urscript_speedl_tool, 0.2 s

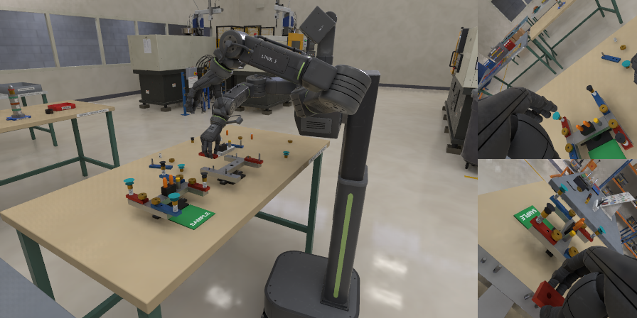R -104 398 1090, -4 100 3, -54 1 -84, 19, tips 13 23 104, 20 54 105, 5 54 105, -8 36 47, -18 35 42. L -92 172 855, 0 100 0, 93 0 -37, 81, tips 13 10 103, 18 -89 104, 3 -89 105, -11 -90 102, -24 -88 86. Base. Camera 521, 0 36 93, 100 0 0

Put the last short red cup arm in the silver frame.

speedl(in_tool([0.011, 0.020, 0.048, 0.00, 0.00, 0.00]), a=5) # right
rq_move(243) # right
set_thumb([0.000, 0.000, 0.000]) # right
set_index([0.000, 0.000, 0.000]) # right
set_middle([0.000, 0.000, 0.000]) # right
set_ring([0.000, 0.000, 0.000]) # right
set_little([0.000, 0.000, 0.000]) # right
speedl(in_tool([-0.002, 0.001, 0.001, 0.00, 0.00, 0.00]), a=5) # left
rq_move(0) # left
set_thumb([0.000, 0.000, 0.000]) # left
set_index([0.000, 0.000, 0.000]) # left
set_middle([0.000, 0.000, 0.000]) # left
set_ring([0.000, 0.000, 0.000]) # left
set_little([0.000, 0.000, 0.000]) # left
set_base([0.000, 0.000, 0.00])
